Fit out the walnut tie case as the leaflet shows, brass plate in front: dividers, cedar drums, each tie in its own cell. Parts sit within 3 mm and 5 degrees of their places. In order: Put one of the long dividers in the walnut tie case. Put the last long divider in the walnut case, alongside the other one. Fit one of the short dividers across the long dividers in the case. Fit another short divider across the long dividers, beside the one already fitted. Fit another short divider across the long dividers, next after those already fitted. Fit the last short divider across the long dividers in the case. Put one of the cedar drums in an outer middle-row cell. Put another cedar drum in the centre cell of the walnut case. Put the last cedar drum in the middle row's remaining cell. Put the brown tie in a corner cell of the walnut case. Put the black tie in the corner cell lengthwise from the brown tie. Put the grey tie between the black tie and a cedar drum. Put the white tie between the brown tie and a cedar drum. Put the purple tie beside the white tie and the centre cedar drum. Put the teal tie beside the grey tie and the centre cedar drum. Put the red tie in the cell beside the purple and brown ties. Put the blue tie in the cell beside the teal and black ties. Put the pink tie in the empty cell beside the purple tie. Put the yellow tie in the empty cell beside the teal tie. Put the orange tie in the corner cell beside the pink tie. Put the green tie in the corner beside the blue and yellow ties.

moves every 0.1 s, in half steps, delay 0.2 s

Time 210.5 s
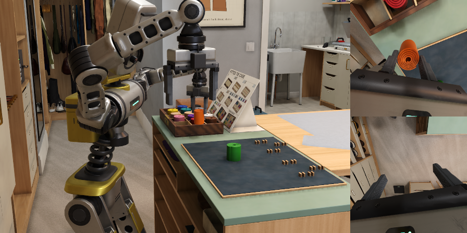C514 R512556508500600500591500542110e448533514 L527617733501600500591499458048e458582754

L442500584e423458485
L453502568
L467502546
L484504524
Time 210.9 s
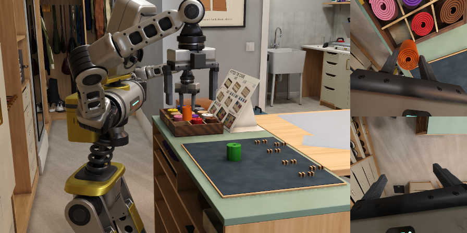C514 R512555508500600500591500542110e448533514 L514617751500600500591500458048e442576751

L495502509
hold
hold
L501522501
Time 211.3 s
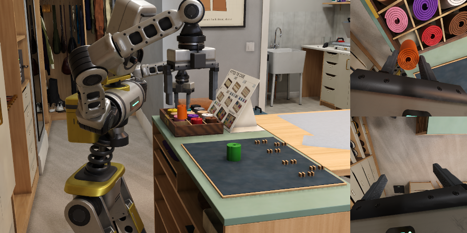C514 R512555508500600500591500542110e448533514 L511617756500600500591500458048e440576751

L500548503
L499564504
L499566501
L500554500
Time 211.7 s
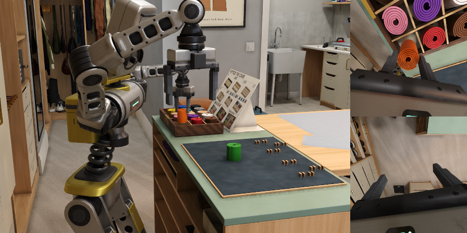C514 R512555508500600500591500542110e448533514 L511626756500600500591500458048e439575750

L501538499
L500522500e501510501
L500510500500500500519e501510501
Re501504496 Le500502500
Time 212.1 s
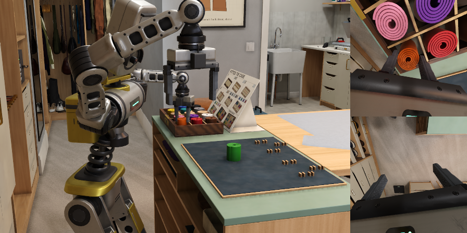C514 R512555508500600500591500542110e447533513 L511635756500600500591500458048e439576750

hold
hold
hold
hold
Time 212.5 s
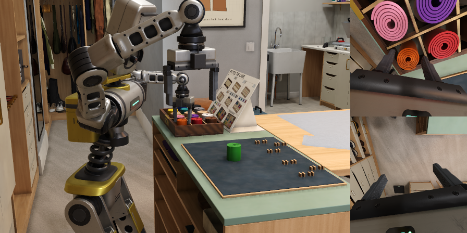C514 R512556508500600500591500542110e448534513 L511635756500600500591500458067e439576751

hold
hold
L501474499
L504450493500500500503
L519450461503508500500
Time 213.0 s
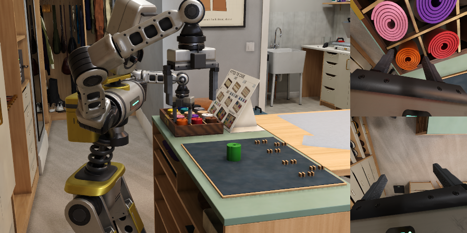C514 R512555508500600500591500542110e448534513 L511633756500600500591500458067e439576750

L537468428505516497500
L547486408508518497500e548506513
L549496402508518497500e563510513
L550500400507520495500
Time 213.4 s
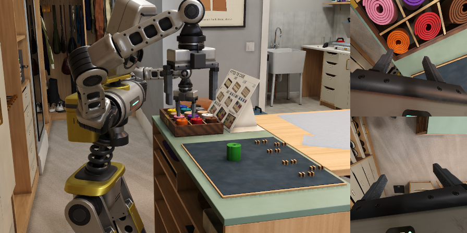C514 R512555508500600500591500542110e448533513 L518626743502600504587500450070e445576752

L550500400507520495500
L550500400505520494500
L550500400505520494500
L550500400505520494500
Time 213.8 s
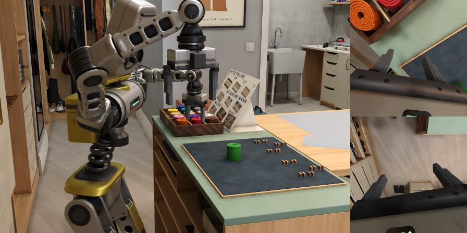C514 R512555508500600500591500542110e448534513 L528625722507599509579500438070e463578754

L550500400505520494500
L552500399505520494500
L552500399507520493500e615514457
L553500400507520493500e610506448
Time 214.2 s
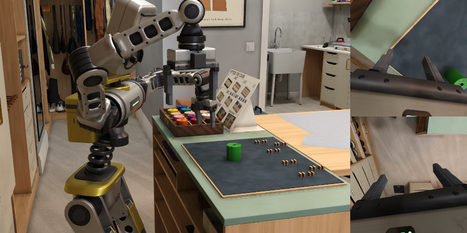C514 R512555508500600500591500542110e448534513 L539625701512599512569500427070e487581749

L553498400505520491500e602506435
L550498400504522493500e595506429
L549500399504522493500
L550500400505520491500
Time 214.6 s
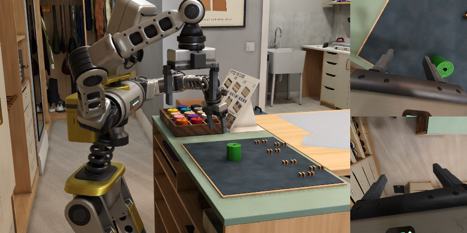C514 R512555508500600500591500542110e448533513 L550625679519597514557500418070e509583736

L549500405504518493500
L539502422502516494500
L529502446501512493500
L515500474
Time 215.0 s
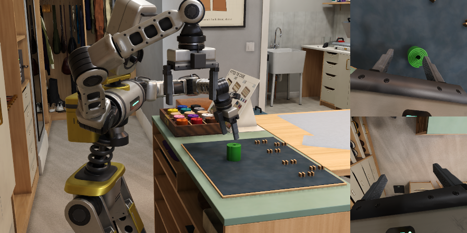C514 R512555508500600500591500542110e448534513 L560625659526596514545501411070e524584720

L505500491
hold
hold
L496522502500502500500
